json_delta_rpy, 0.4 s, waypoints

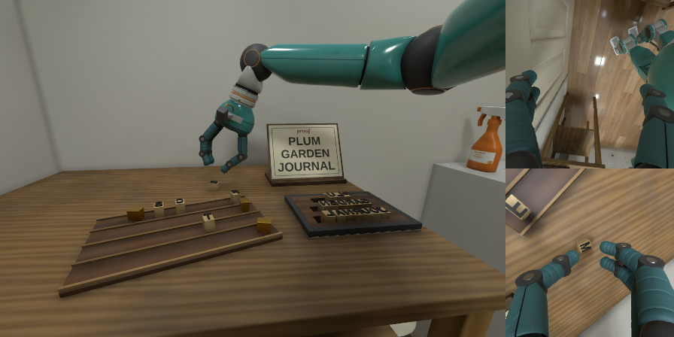R 576 -366 74, 31 25 -92, 82 42 39, 26, tips 0 -22 146, 12 21 146, -12 21 146. L 193 339 275, 1 1 -100, -50 -87 -1, 126, tips 0 75 145, 12 -74 147, -12 -74 147. Base. Head -46 16. Camera 169 -67 201, 67 -69 -27, -72 -70 0

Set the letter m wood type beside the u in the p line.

{"right": {"position": {"x": 5.5, "y": 6.3, "z": -8.4}, "rotation": {"roll": -14.5, "pitch": 13.1, "yaw": 23.6}, "thumb": {"thumb_x": 0.0, "thumb_y": 0.8, "thumb_z": -0.1}, "index": {"index_x": 0.0, "index_y": -0.5, "index_z": 0.1}, "middle": {"middle_x": 0.0, "middle_y": 0.5, "middle_z": 0.9}}, "left": {"position": {"x": 0.1, "y": 0.0, "z": 0.0}, "rotation": {"roll": -0.1, "pitch": 0.0, "yaw": 0.8}}, "base": {"forward": -0.3, "left": 0.2, "turn_left": 0.0}}
